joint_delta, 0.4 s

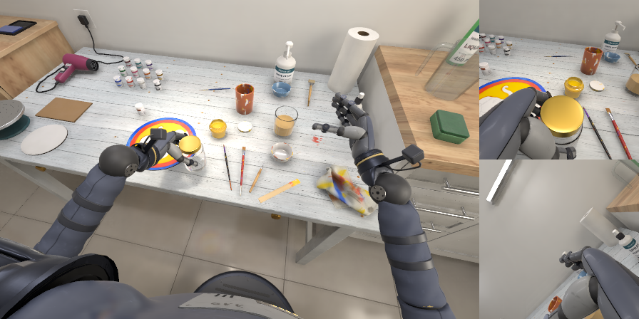R joints 5 23 -12 118 42 -18 72, 558 -119 232, 43 90 7, 89 -43 12, 96, tips 15 -12 123, 21 106 124, 4 106 125, -13 107 122, -28 104 102. L joints -10 36 2 131 33 -62 62, 466 234 84, 26 -59 -77, -91 -41 0, 62, tips 15 -10 124, 21 -87 126, 3 -87 125, -13 -83 122, -27 -84 109. Torso joints 637. Camera 121 15 579, 57 12 -81, 21 -98 0

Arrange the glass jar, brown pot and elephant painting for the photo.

L517508503501512484504486t501477497i500513500m501511499r500502500l500500500
